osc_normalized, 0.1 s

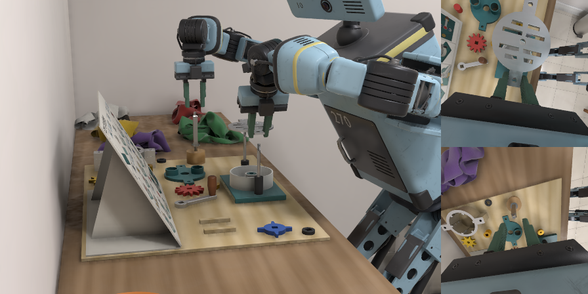R 473 -277 193, -1 -1 -100, -99 17 0, 34. L 430 97 184, -6 -41 -91, -99 15 0, 26. Base. Camera 1023 1486 536, -33 -91 -25, -94 34 -1

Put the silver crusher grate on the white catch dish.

[0.000, -0.010, 0.001, 0.001, 0.001, 0.013, 0.38, -0.003, -0.003, -0.011, 0.000, 0.000, 0.000, 1.00, 0.000, 0.000, 0.000]
